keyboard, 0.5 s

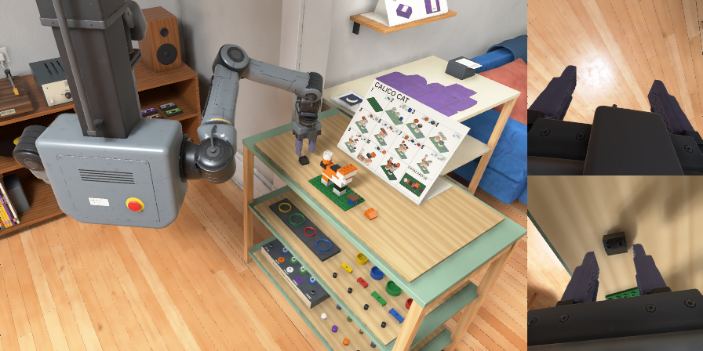R 180 906 1291, 0 100 -1, 91 0 42, 45. L -494 1153 1428, 0 100 0, 100 0 -8, 94. Base. Camera 1755, 2 62 78, 100 -2 0

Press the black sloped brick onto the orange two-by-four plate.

R> d1 f14 q1
